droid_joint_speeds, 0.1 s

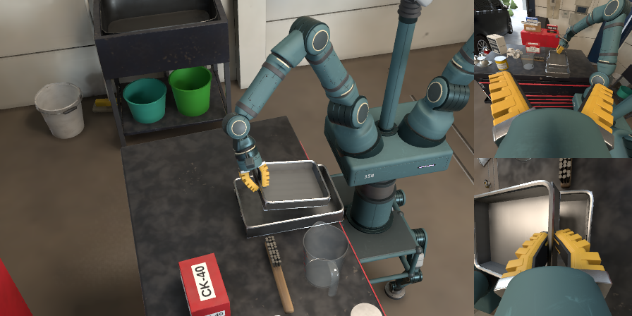R joints 49 1 -14 108 27 57 92, 321 -547 119, 47 24 -85, 18 -97 -17, 2. L joints 2 -4 -2 114 61 85 68, 395 109 357, -2 -99 -15, -100 3 -5, 87. Torso joints 151. Camera 1424 -792 1359, -70 12 -71, 20 98 -3

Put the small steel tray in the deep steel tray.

[0.05, 0.17, -0.04, 0.16, 0.19, -0.22, -0.25, 1.00, 0.01, -0.01, -0.02, 0.00, 0.00, 0.03, -0.01, 0.00, 0.000]
